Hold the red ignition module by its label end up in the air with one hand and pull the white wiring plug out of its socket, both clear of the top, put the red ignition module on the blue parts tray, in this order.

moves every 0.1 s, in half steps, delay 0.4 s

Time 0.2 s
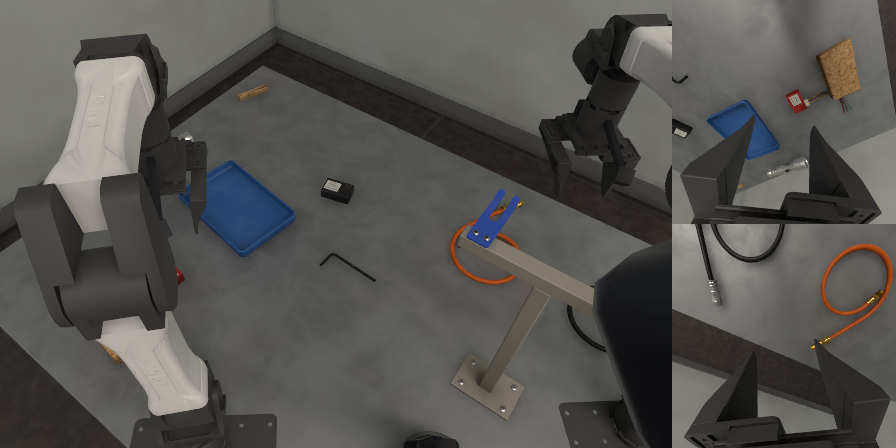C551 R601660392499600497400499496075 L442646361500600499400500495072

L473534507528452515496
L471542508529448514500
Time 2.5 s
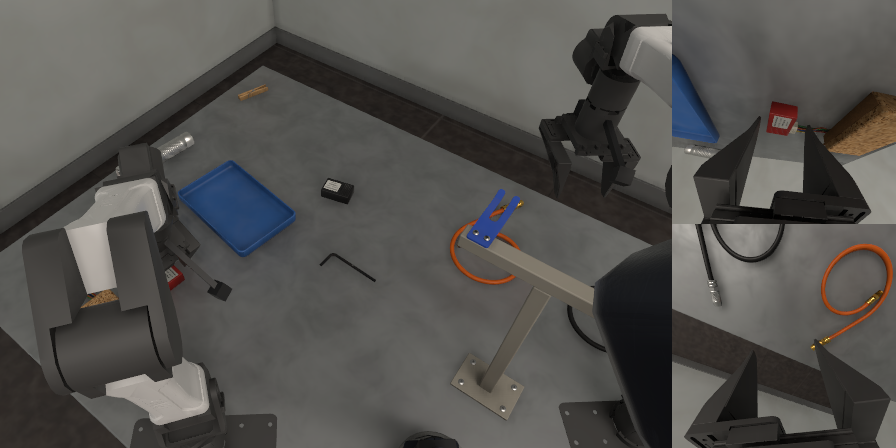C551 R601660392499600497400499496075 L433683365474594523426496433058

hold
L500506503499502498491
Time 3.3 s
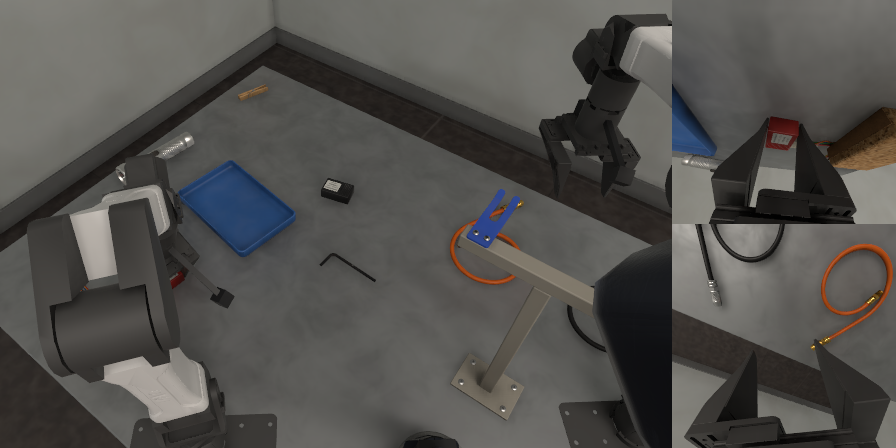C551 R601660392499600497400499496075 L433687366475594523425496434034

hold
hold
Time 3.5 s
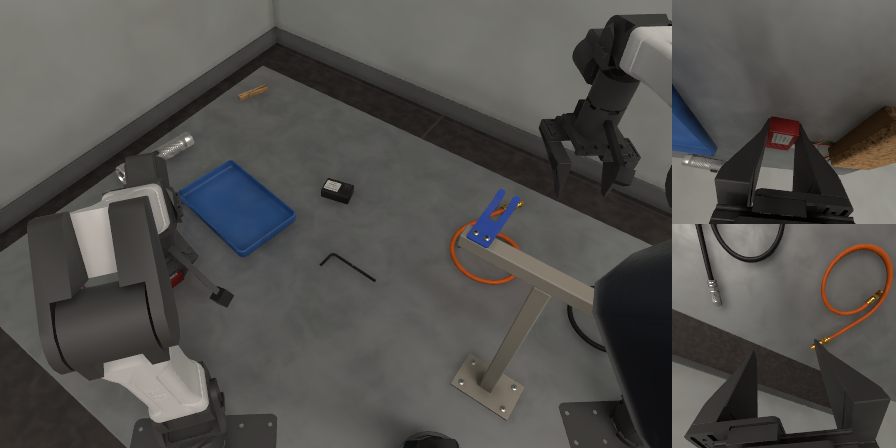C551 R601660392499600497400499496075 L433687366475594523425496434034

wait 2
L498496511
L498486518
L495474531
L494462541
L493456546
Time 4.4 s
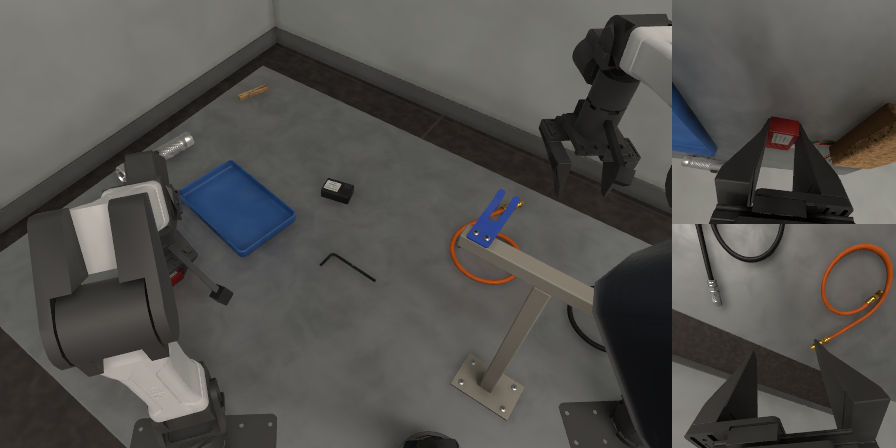C551 R601660392499600497400499496075 L433685367476595521425495434034

L499468530
L499480520
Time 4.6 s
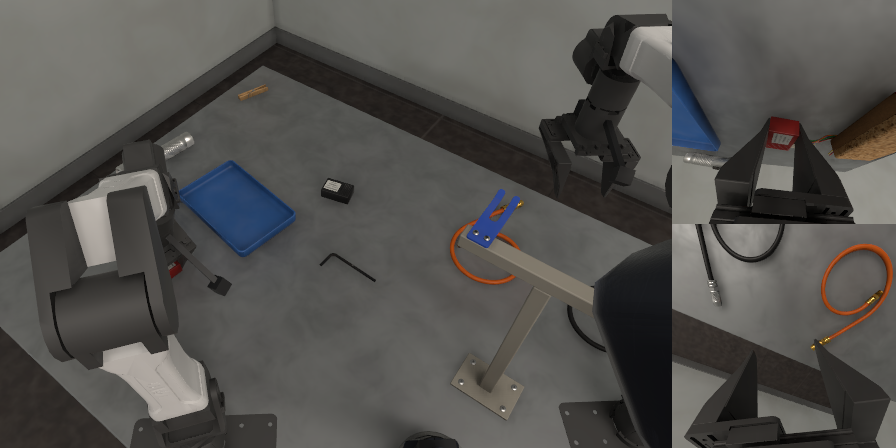C551 R601660392499600497400499496075 L432681371476595522425496434034

hold
hold
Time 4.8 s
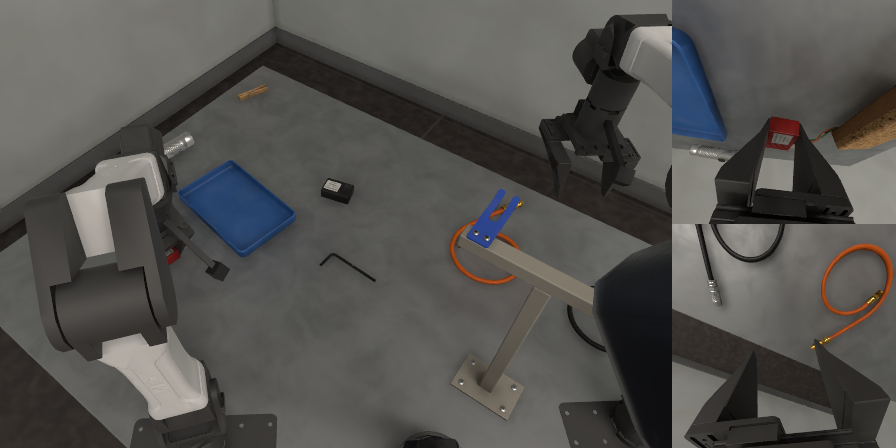C551 R601660392499600497400499496075 L432678374476594522425496434034

hold
hold
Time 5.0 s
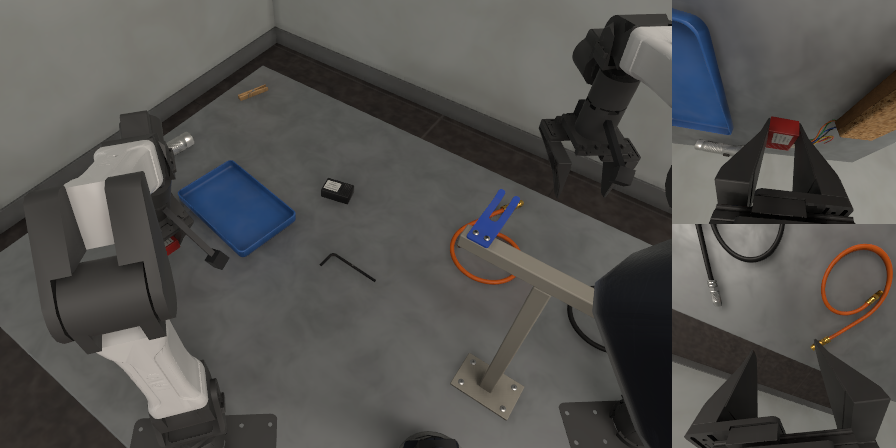C551 R601660392499600497400499496075 L432675376476595522425496434034

R490500507502498506495 L488484521501500502500
R477500516502494513490 L478470535
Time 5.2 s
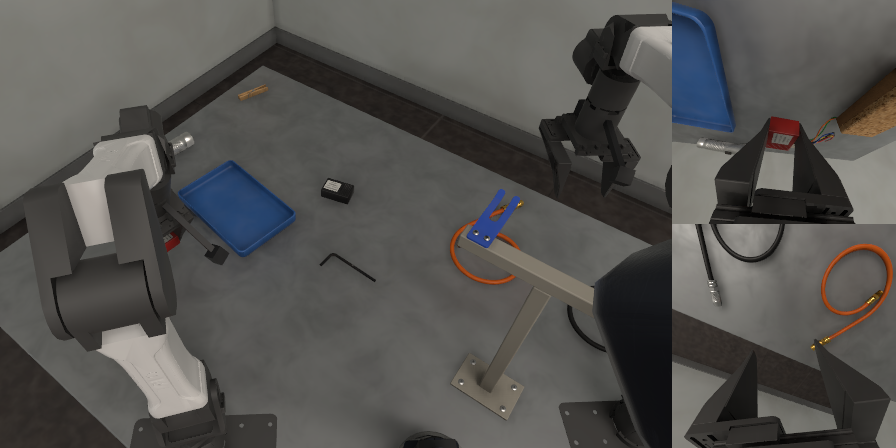C551 R601660392499600497400499496075 L432675376476595522425496435034

R464498525502492520500 L469452553503504500500
R451496532503490525496 L468438559503508500500
R434498534505486531500 L486420564504520499500
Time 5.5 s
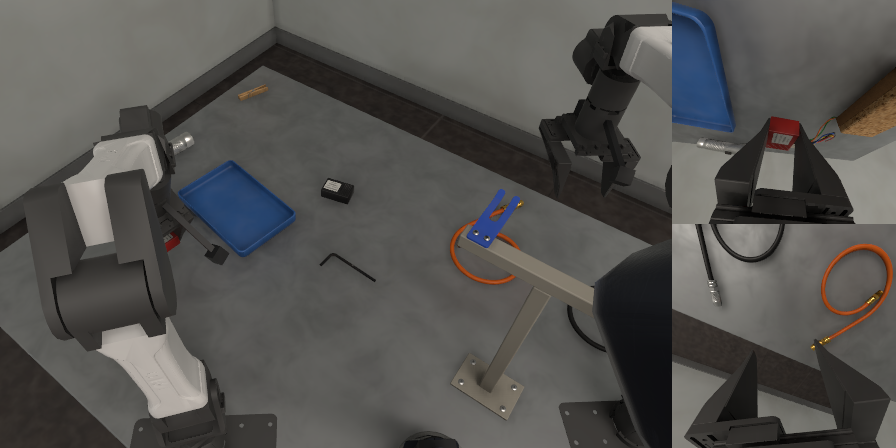C551 R600660392499600497400499496075 L432675376476595522425496434034

R425498536504484534495 L517414559505534497500
R423494532503484535500 L549422549507550495500
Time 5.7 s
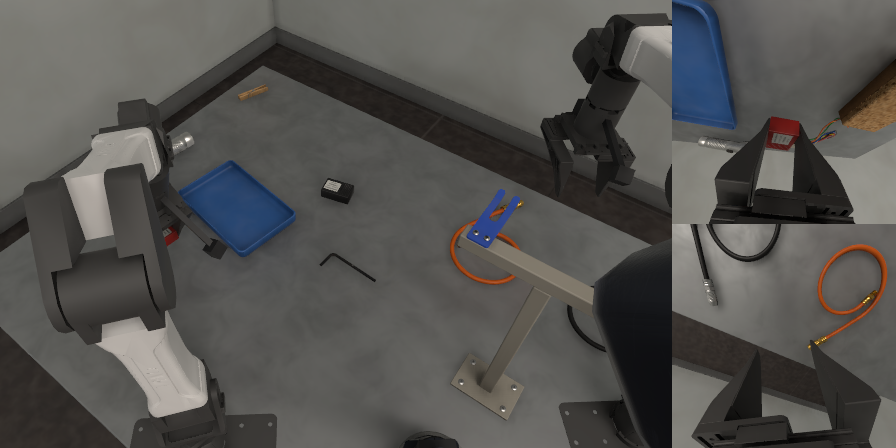C551 R597659394492600498401492493065 L429670381476595522424496435034

R423490530504484537495 L580438541508564494500
R424488524506484537500 L599458533510570493500
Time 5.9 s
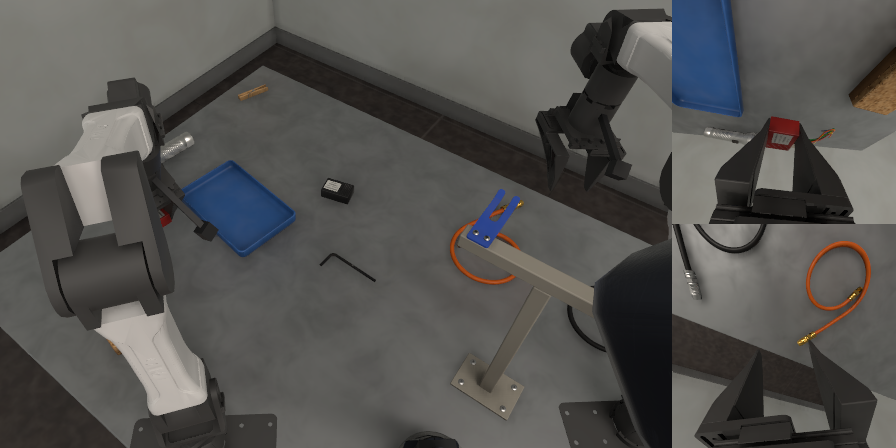C551 R591658397482598500402482489061 L428663388478594525420497440034

R423488522504484537495 L602470531513570494500
R426486523504482537500 L603476528515570494500
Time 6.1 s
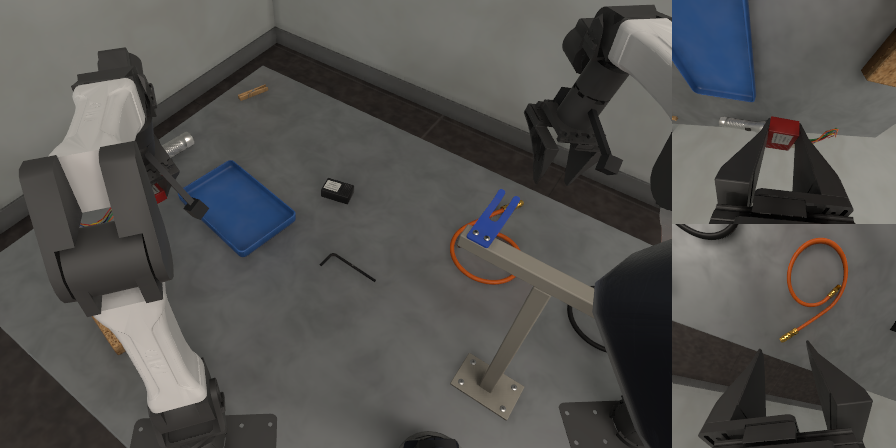C551 R586658400474597500405474485056 L429657391482594528415499448034

R426484523504482537496 L604478527519570496500
R428482516502484538500 L608482522524568496500
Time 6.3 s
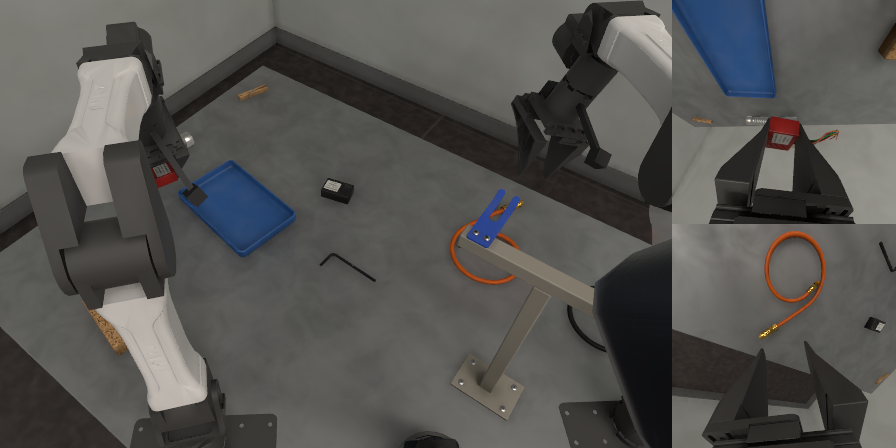C551 R578657402462593500409463480051 L438652395491594534405502469034

R428482512500484539495 L611486512525568494500
R426482506499484537500 L611494498524568496500
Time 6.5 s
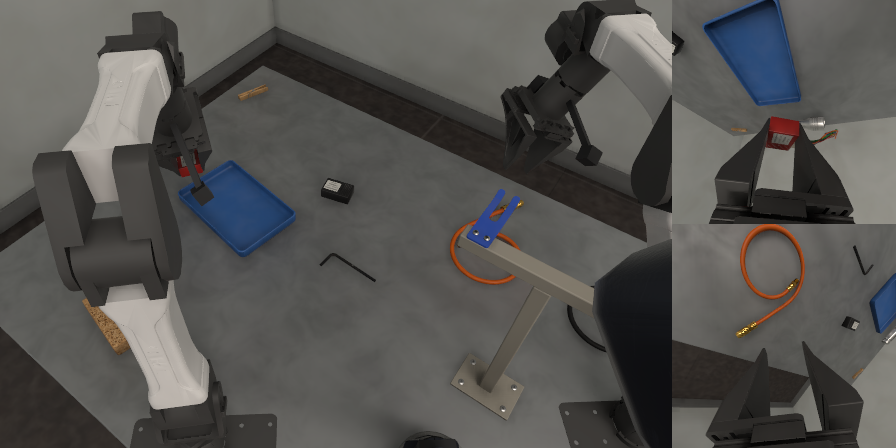C551 R571655404451587499416452475046 L448651397502593537400505492034

R422480501498486538495 L612498492524570496500
R419478493495486538500 L611502488524570493500
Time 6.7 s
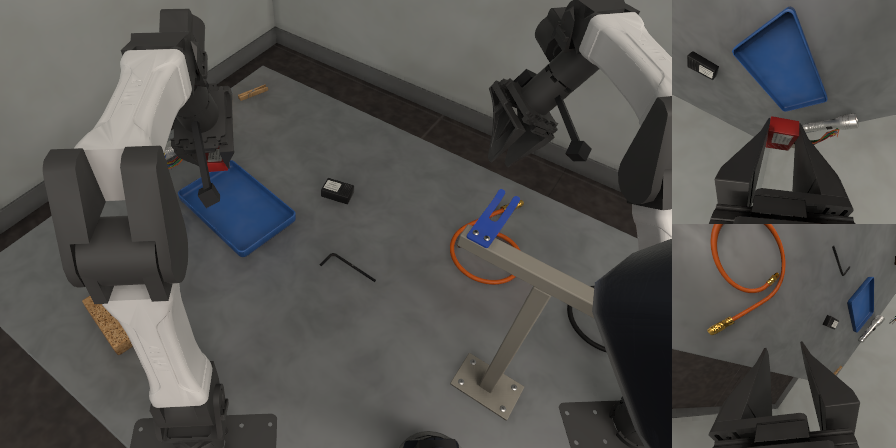C551 R564653406441581497424443469042 L458650399513591539402507516034

R423478488491486536500 L610502486526568492500
R426482478487488531500 L608504483528568490500
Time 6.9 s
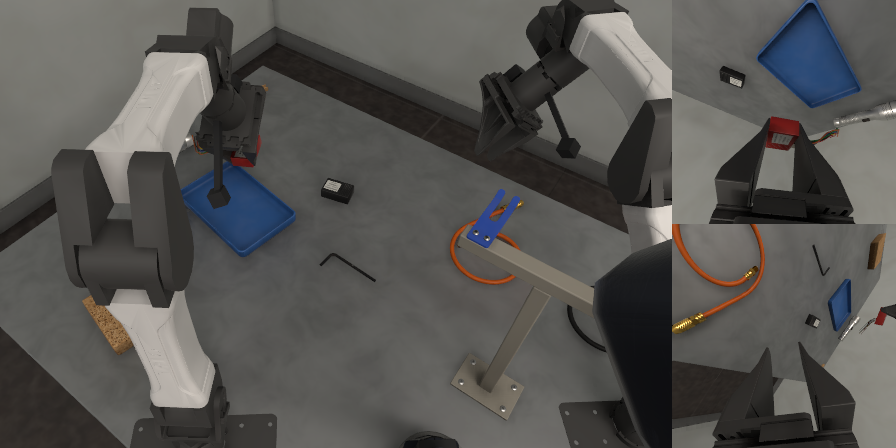C551 R556651408429570494436432465037 L471650399526587541410506544034

R428488467482490527500 L607502479530566491500
R438496460478492521500 L596500474529560489500
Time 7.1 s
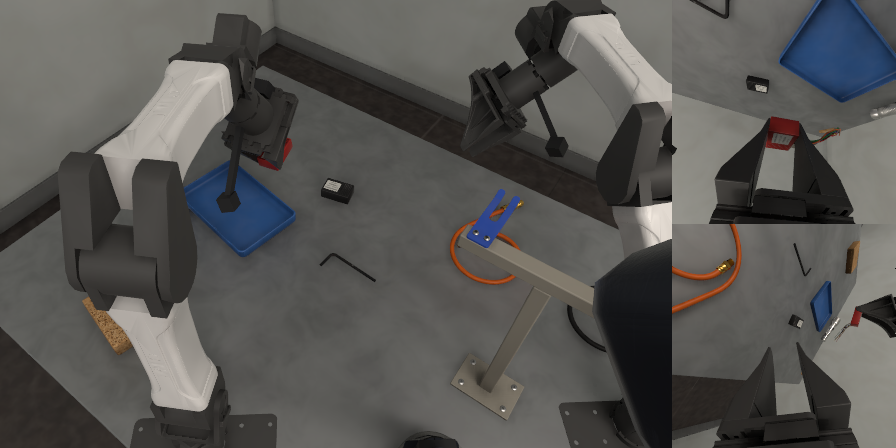C551 R550649407423563491444426463032 L479651398535585540420505559034

R451496458478494513500 L585496472526554489500
R465492464481496508500 L568494474523542491500
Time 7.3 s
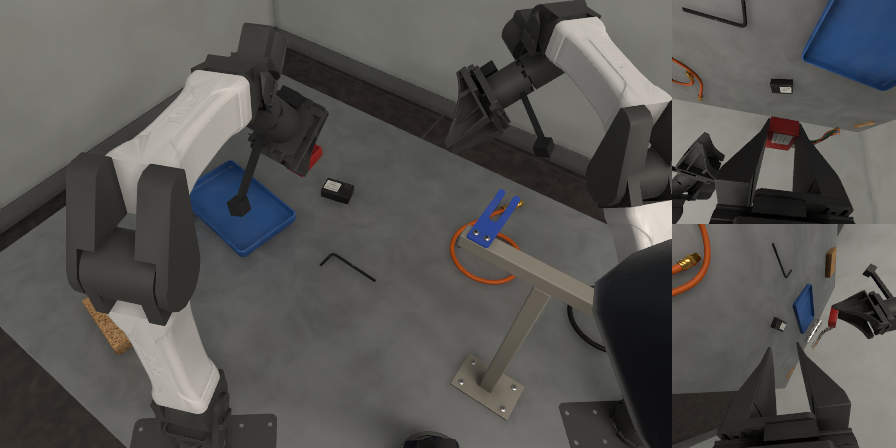C551 R543646406417553486454419463032 L490652397546581537435502576034

R475488468486498505500 L556494478520534491500
R484484474491498501500 L540494484516524491500
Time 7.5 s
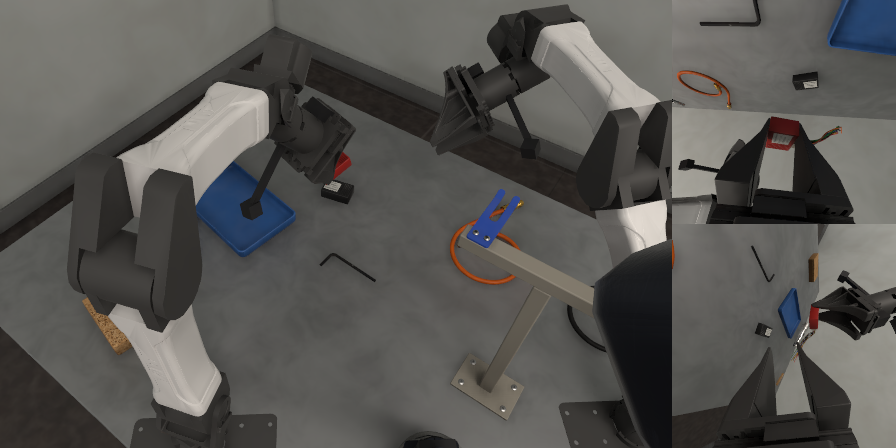C551 R536646403413545480462413467032 L500654394555577532454497589034

R492484481494498502500 L528492490513518494500
R495484489 L517490496
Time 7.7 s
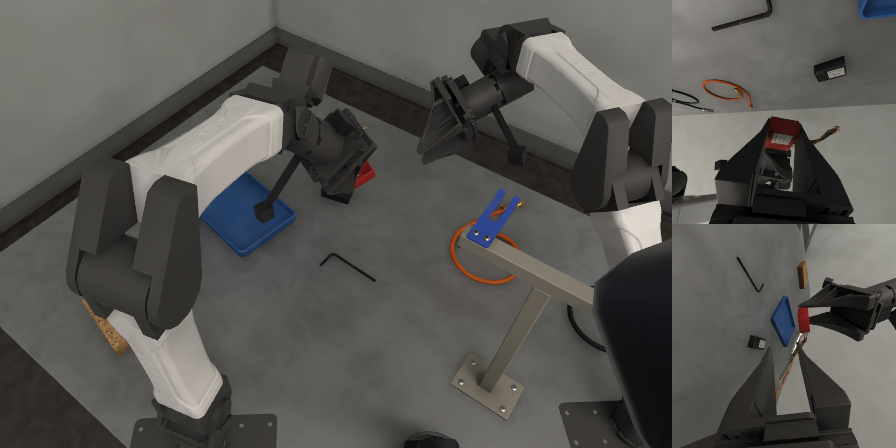C551 R532647399412541475465410474032 L507655391563573527469492595034

hold
hold
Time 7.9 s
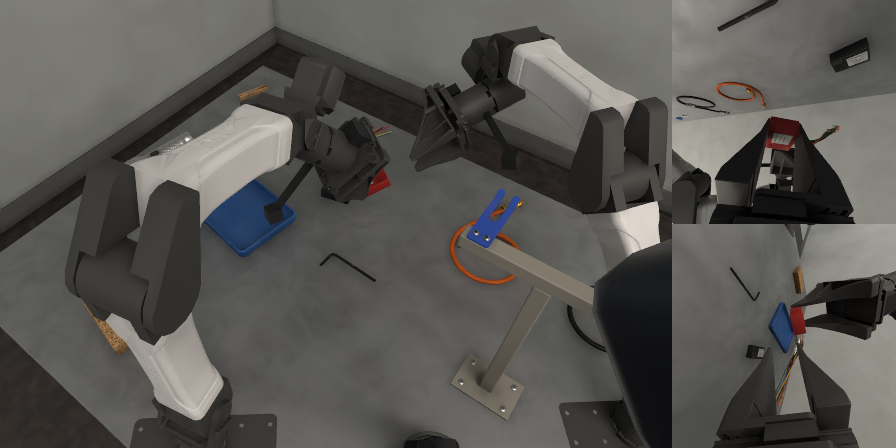C551 R530647396413540472465409479032 L512656388567570523480487597034

hold
R490492490500496503500 L509486499
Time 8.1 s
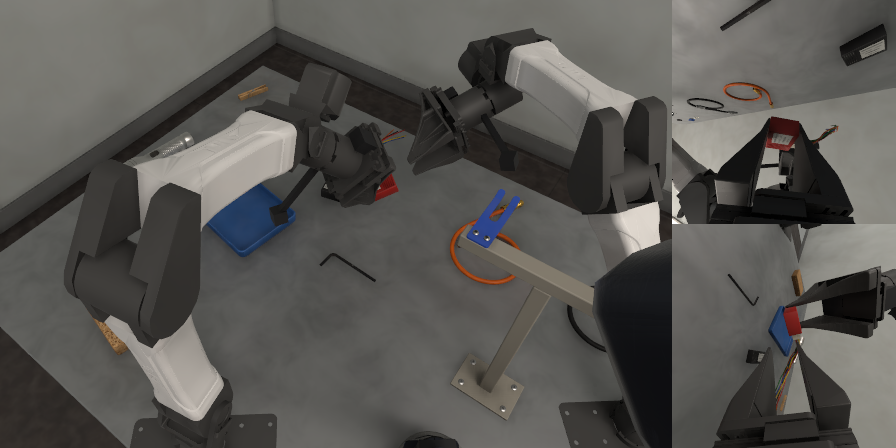C551 R530647395413539471466408480032 L513656388568570522483486598034

R484498484500492503500 L512488496506500498500
R475500481501488504500 L514490495
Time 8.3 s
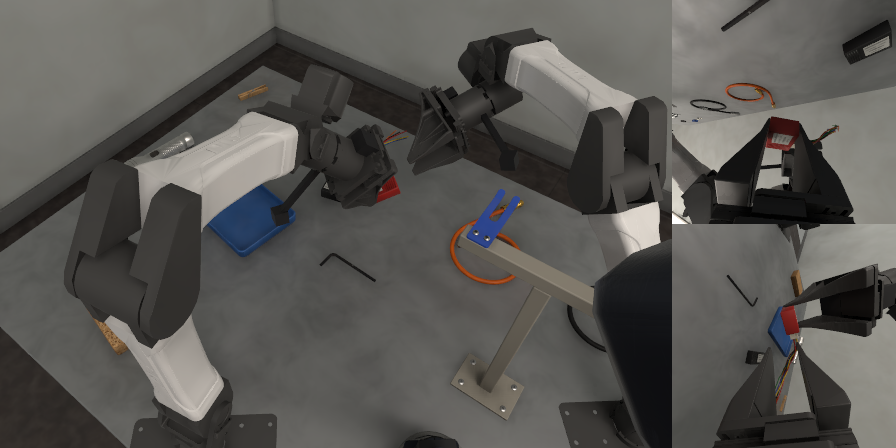C551 R530647395413539471466408480032 L513656387568570522483486598034

R469502483501486504500 L514490495
R464508486500488503500 L514490495
R463510489500492503500 L514490495
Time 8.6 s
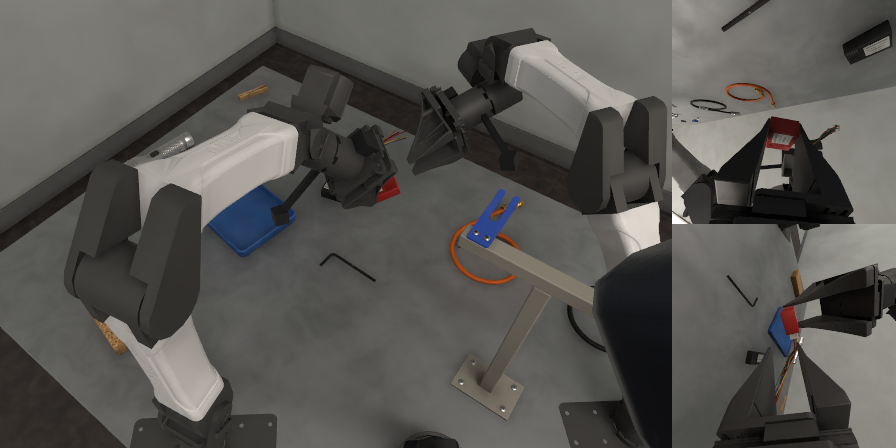C551 R529647394413539470466408480032 L513656387568570522483486598034

R471504491500494503500 L512490496
R480500492 L509488499
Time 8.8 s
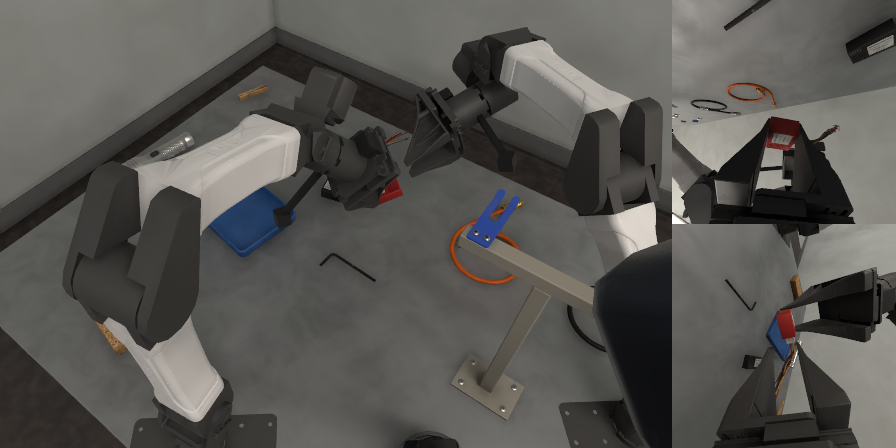C551 R526646392414538466468408476032 L515656386568570522483486598034

R488500494501498502500
hold
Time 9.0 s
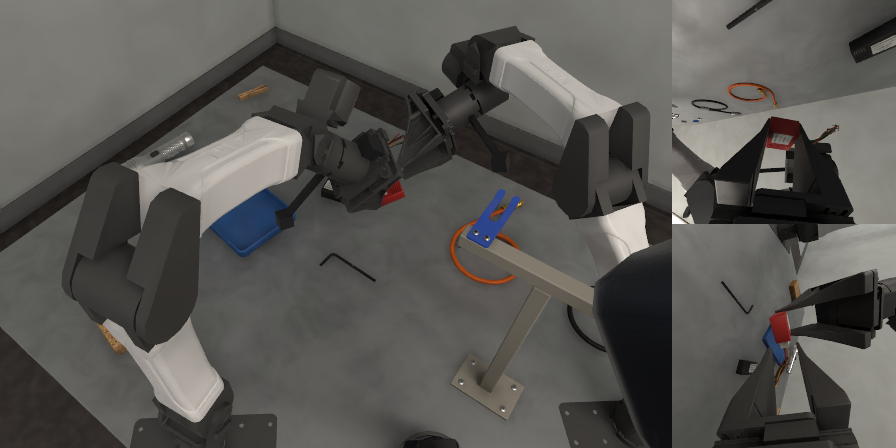C551 R523647391415538464469408475032 L515656385568570522483486598034

R498500497498500501500
R498492497
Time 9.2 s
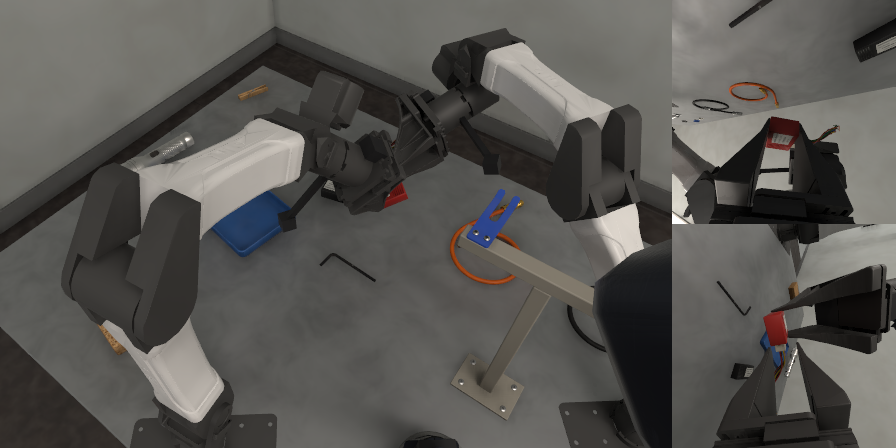C551 R521646390415538463470408474032 L516656385568570522483486598034

R497492495498500501490
R498494497
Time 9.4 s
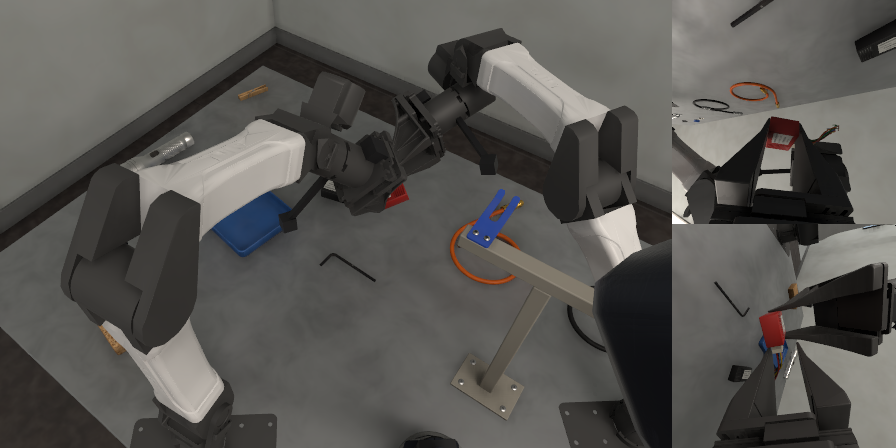C551 R520647390415538463470408473032 L516656385568570522483486598034

R499498496501500502500
hold
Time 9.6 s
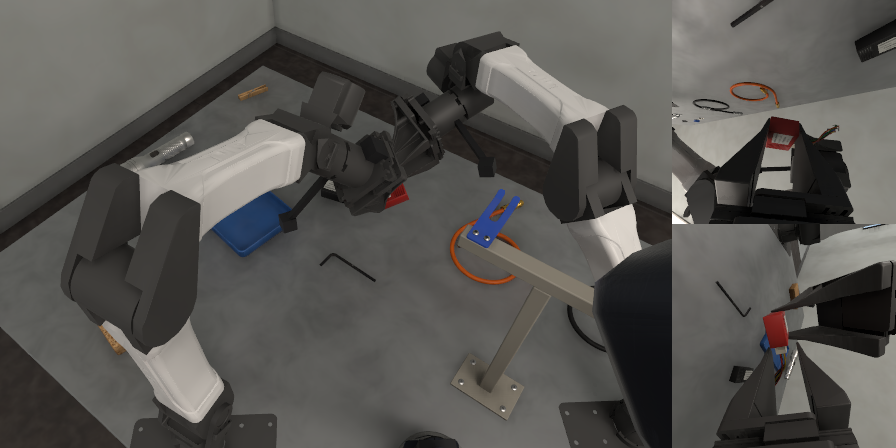C551 R520648390415538463470408474032 L516656385568570522483486598034

R497494495
hold
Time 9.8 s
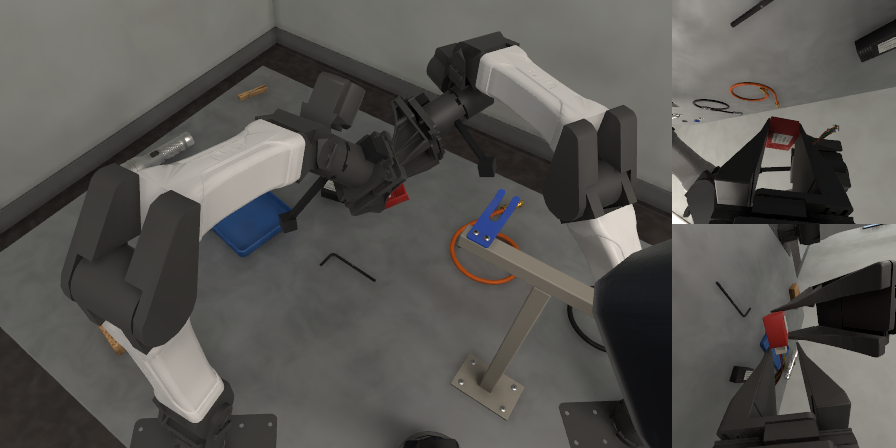C551 R520648390415538463470408474023 L516656385568570522483486598034

R498488497501500502478
hold
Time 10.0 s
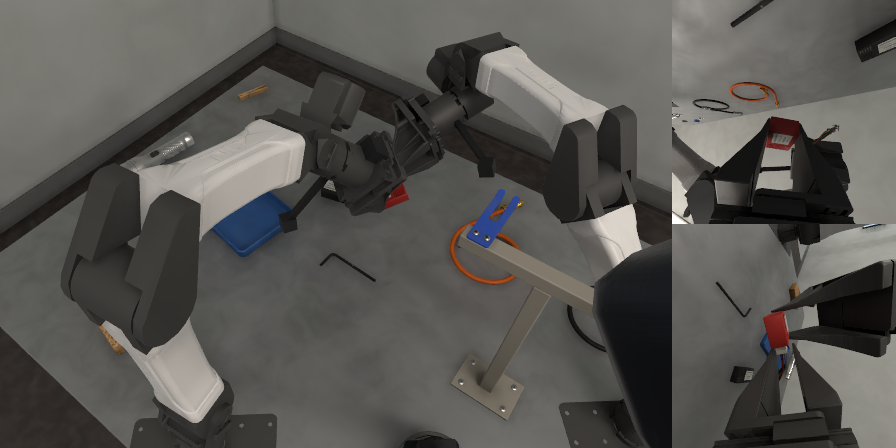C551 R520649390415538463470408474022 L516656385568570522483486598034

hold
hold
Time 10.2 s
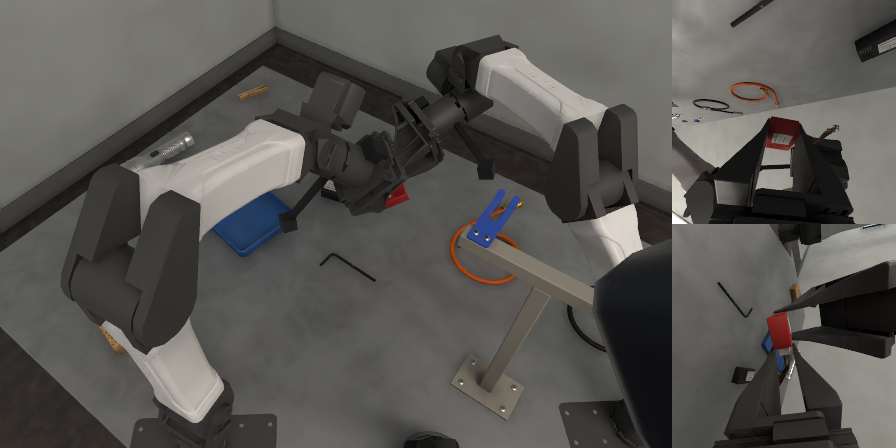C551 R520649390415538463470408474022 L516656385568570522483486598034

hold
hold
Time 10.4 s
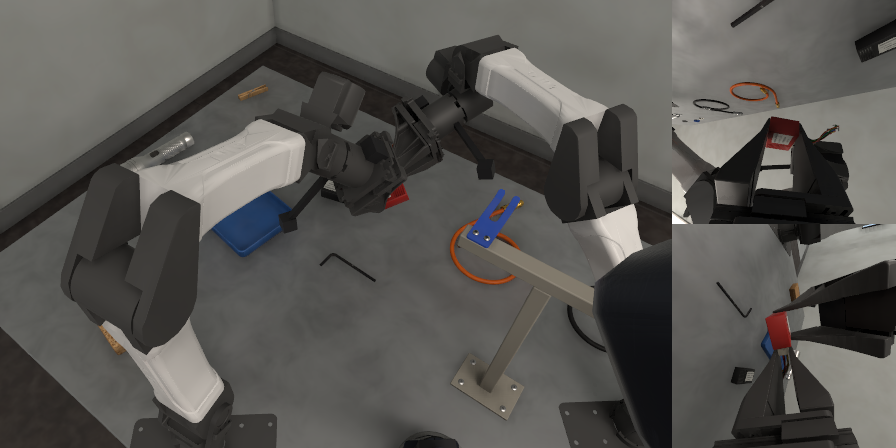C551 R520649390415538463470408475011 L516657385568570522483486598034

R500490507507500503500 L509494489498504497500
R503488518513502505500 L514502471490506497500
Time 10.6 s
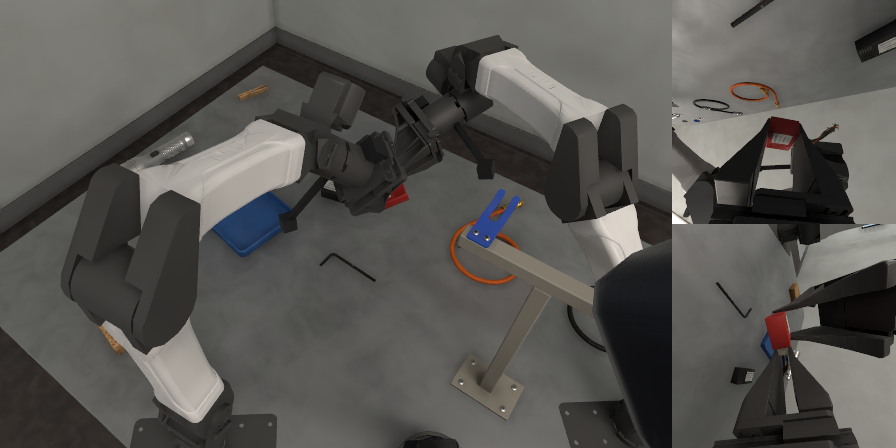C551 R520649390415538463470408475011 L516657385568570522483486598034

R501488526519502509500 L515512452483510497500
R504486537524504510500 L518520431473514497500
R505486545531504513500 L519528409464516498500
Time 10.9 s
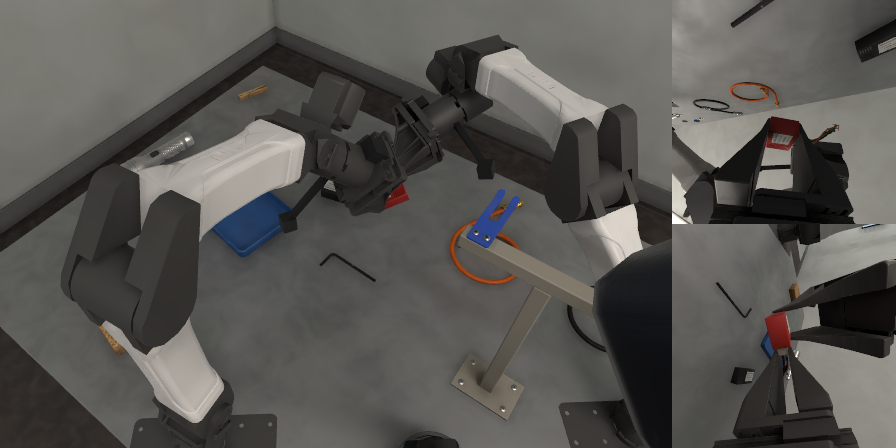C551 R520649390415538463470408475011 L516657384568570521484486598034

R506486557538506515500 L522536385454520498500
R506484567544506518500 L522540360444522497500
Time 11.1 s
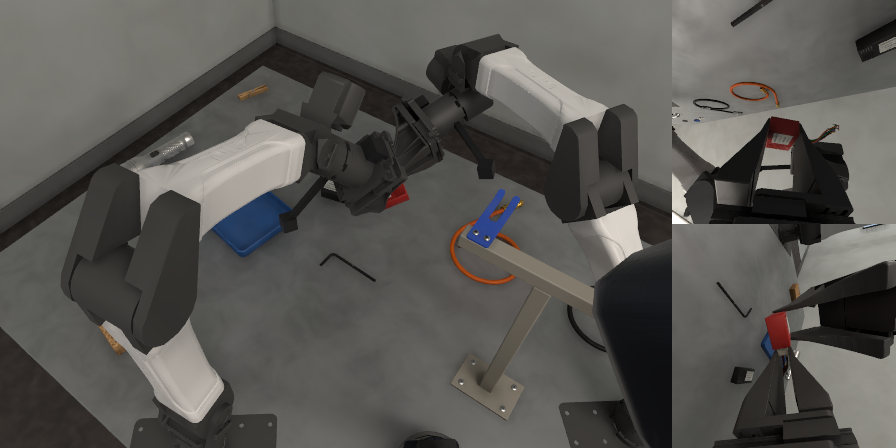C551 R521648391415538463470408474011 L516657384568571521484487598034

R506480579548508520500 L523540335434526497500
R507476590555510523500 L523540313424530497500
R510472601560510523500 L522542291416532498500
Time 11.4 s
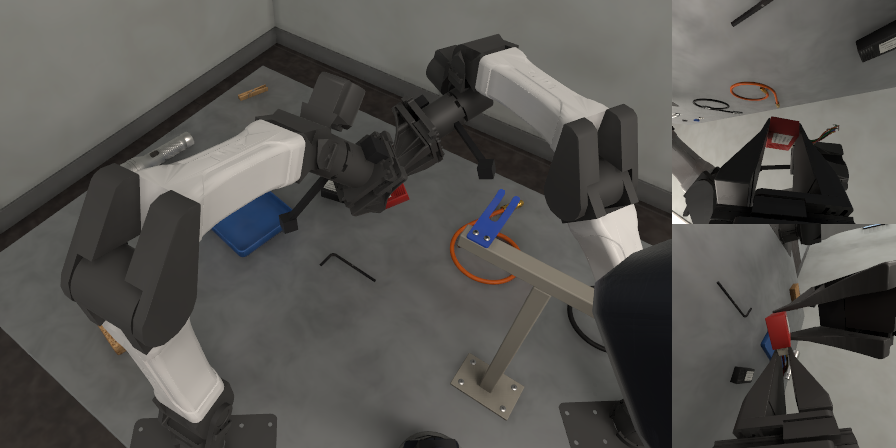C551 R521649391415538464470408473011 L516657384568571521484487598034

R510470605562510525500 L523538276410534497500
R514470576544508518500 L506516342433520498500
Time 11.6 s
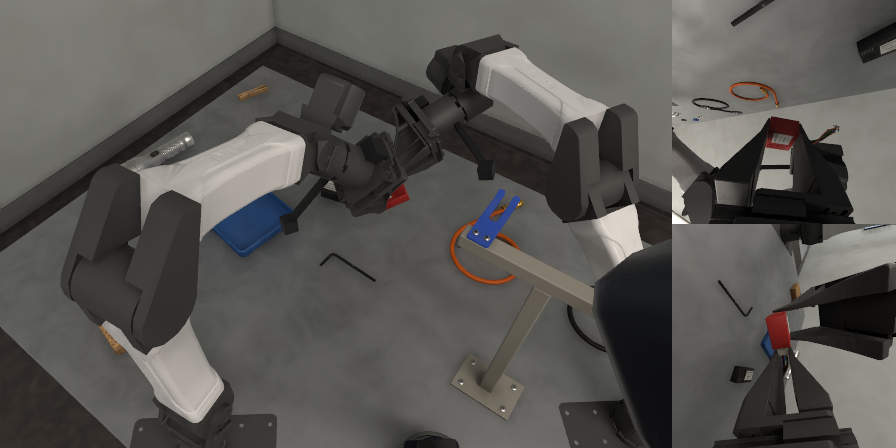C551 R521649391415539464470409472011 L516658383567571520484489598034

R503482539527504510500 L496492425462506498500
R497486520517500507500 L501488460479502498500
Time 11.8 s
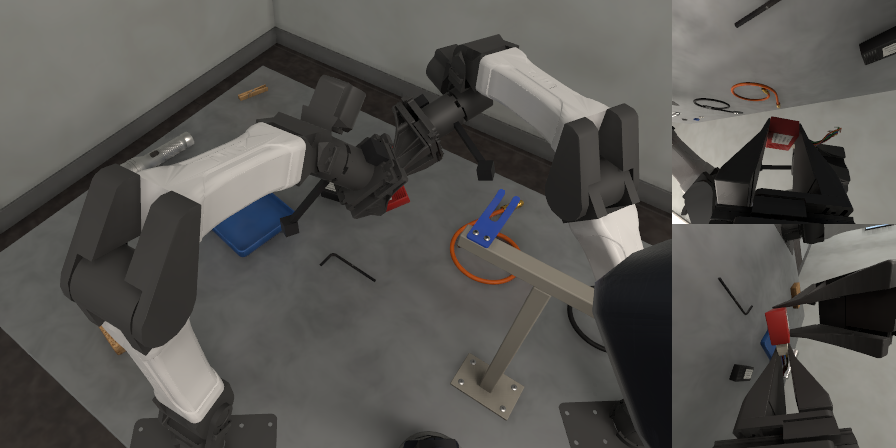C551 R521648399412538472475413458011 L519663366568573496494511599034

hold
R498486501507500503500 L503492490495500496500
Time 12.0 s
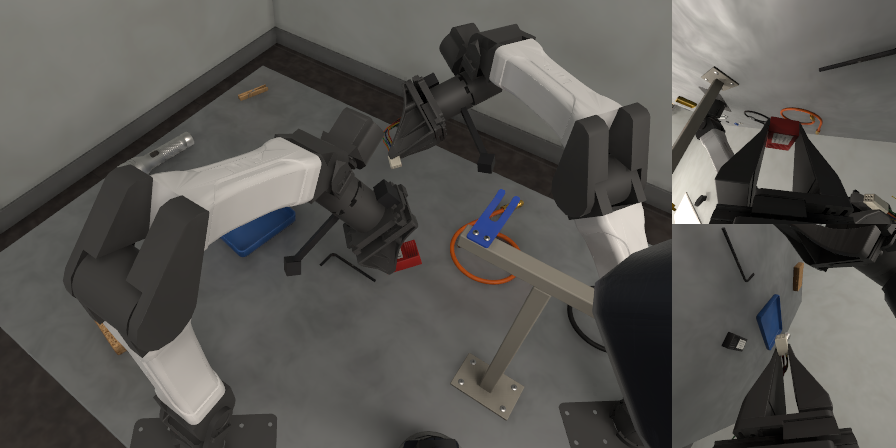C551 R523646405410537479477416451011 L518664355567572481499527596034

R498486501 L505494494
hold
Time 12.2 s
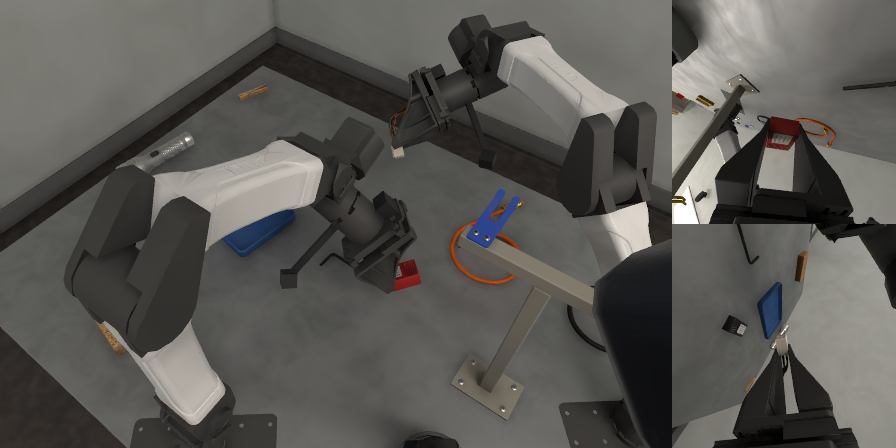C551 R523646407409536481479418447011 L518664351567570475499533594034

hold
hold
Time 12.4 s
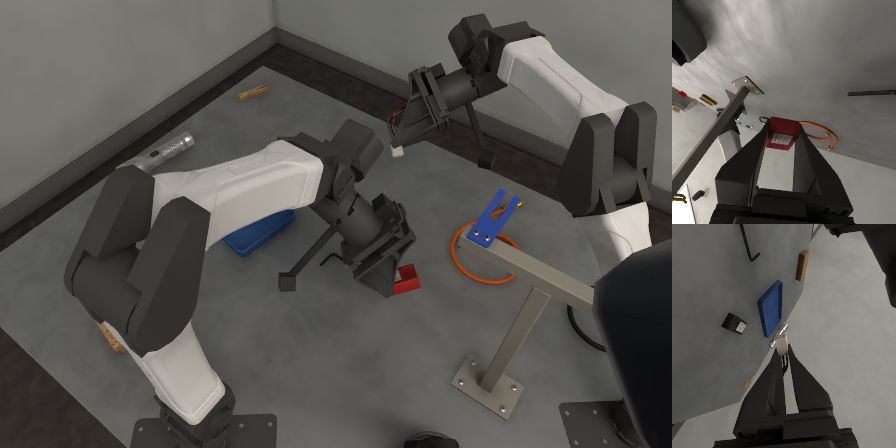C551 R523646407409536481479419446011 L518664350567570474499535594034

hold
R500494497498504494500 L495496513498492501500
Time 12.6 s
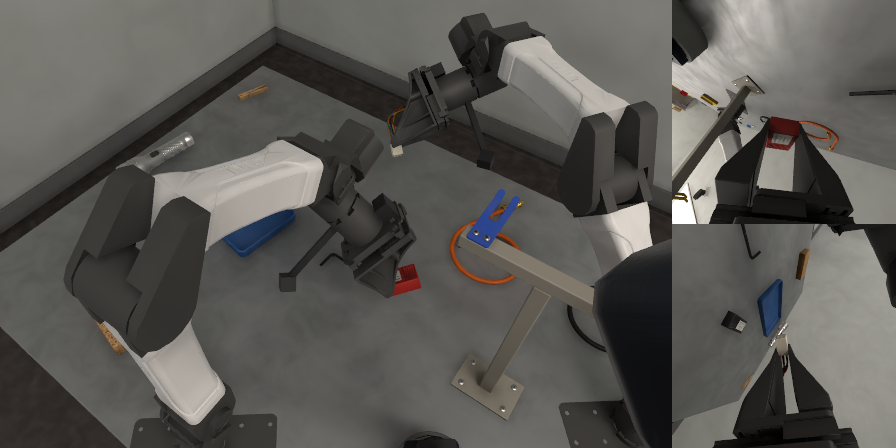C551 R523646408409536482479419445011 L518664350567570474499535594034

R499500496494506487500 L484498536502484506500
R501508492487512478500 L468502559504474512500
R502514489482516471500 L454504577504464517500
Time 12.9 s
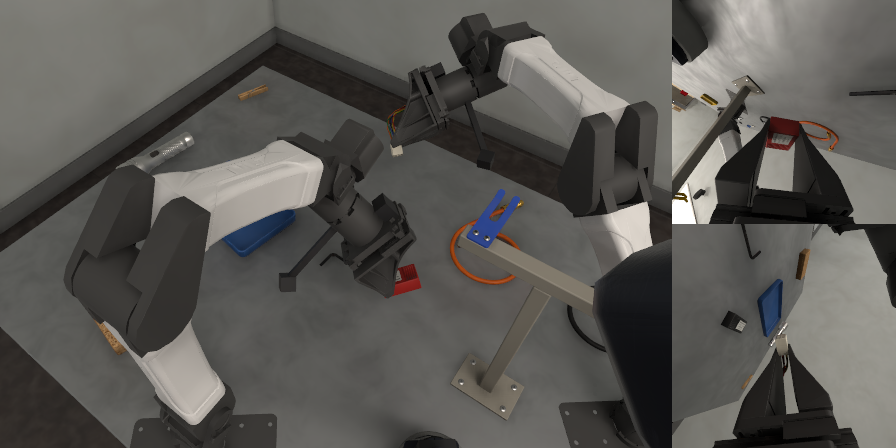C551 R523646408409536482479419446011 L518664350567570475499535594034

R505520487479520466500 L437506588505456518500
R509522481476522463500 L428504592507454520500
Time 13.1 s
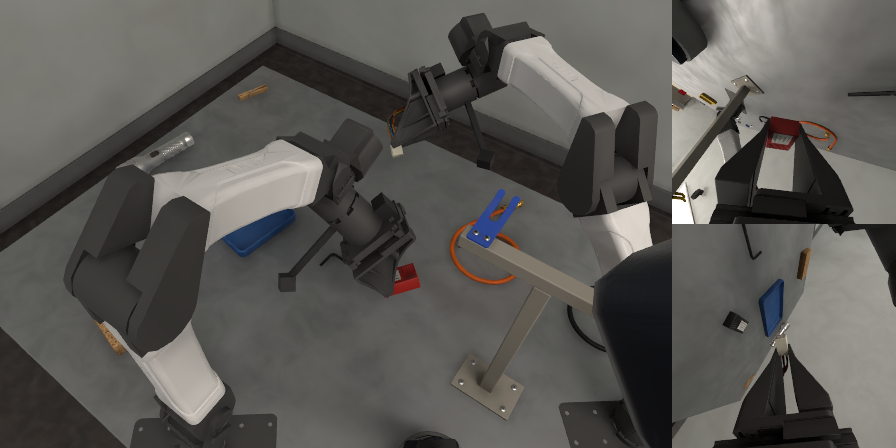C551 R523647407410539482475418448011 L517664353567571477494535594034

R513524481477524460500 L422504594505450521500
R516522481480524461500 L420504591507450520500
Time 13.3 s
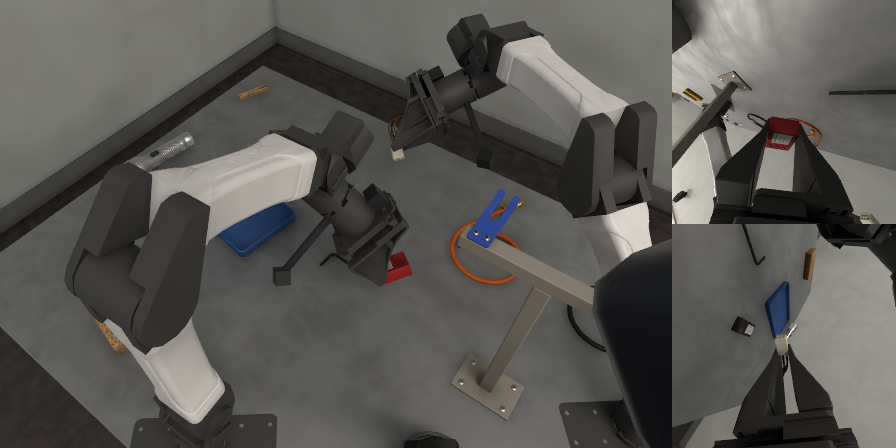C551 R523650407414549485461418457011 L511665362564576489478532592034

R516522481481524459500 L411504582505450518500
R518522480481526459500 L404504579505448518500
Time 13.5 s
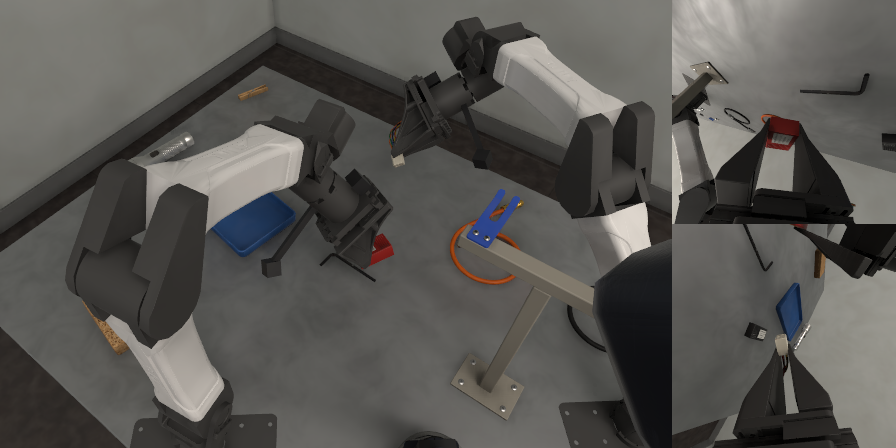C551 R524653405418556486451420465011 L505665368560580498465529589034

R521522481483528458500 L399506576505448518500
R523524481486528459500 L401508572508450519500
